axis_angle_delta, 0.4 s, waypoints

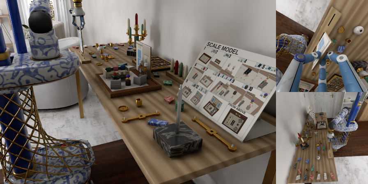R 331 525 991, 0 0 -100, 100 0 0, 1, tips 0 -11 144, 5 5 143, -5 5 143. Base. Camera 53 -1244 1231, 36 84 -40, 92 -39 0

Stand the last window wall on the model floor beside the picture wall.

position: 3.4 -13.7 3.6; rotation: -0.68 0.73 -0.04 0.1; gripper: 2.8; thumb: 0.0 2.6 -1.8; index: -2.7 -1.8 -2.6; middle: 2.7 -1.8 -2.6
base: 0.0 0.0 0.0
